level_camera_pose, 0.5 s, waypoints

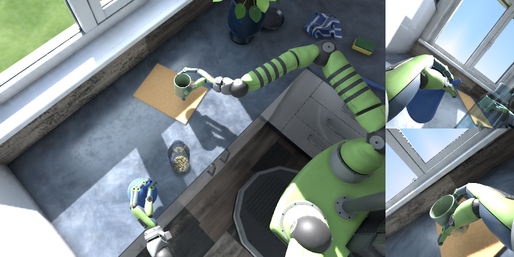R -43 1030 608, -88 40 -25, -29 -6 95, 81, tips 14 -9 144, 23 85 144, 6 88 144. L -143 982 181, 17 22 96, 92 31 -23, 9, tips 15 -30 147, 23 -55 144, 7 -54 144. Camera 1138, 1 93 37, 100 -1 0
R489758402412540475471494595081t500500500i500500500m500500500 L464745295517522596592531477009t500500500i500500500m500500500

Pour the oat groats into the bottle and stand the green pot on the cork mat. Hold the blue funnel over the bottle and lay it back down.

R489770403412540475471494595066t500507502i500493499m500497499 L464756295520500598598501480000t500492499i498508497m500505498
